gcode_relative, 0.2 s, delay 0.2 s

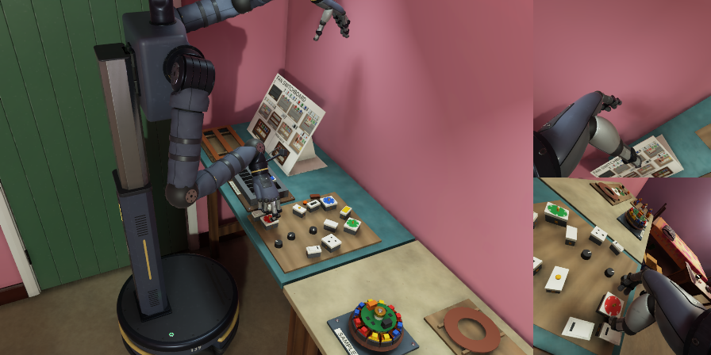R 290 -298 870, 0 0 -100, 3 -100 0, 50, tips 15 14 124, 24 79 125, 6 79 125, -10 40 66, -21 39 59. L 607 -65 1372, 0 0 -100, -100 0 0, 96, tips 15 12 123, 21 -106 124, 4 -106 125, -13 -107 122, -28 -104 102. Base. Camera -242 -1384 1853, 35 74 -57, 91 -41 3

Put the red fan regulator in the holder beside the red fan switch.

T1 G91 G1 X7.8 Y0.5 Z-7.1 A0.0 B0.0 C0.0 S50.1
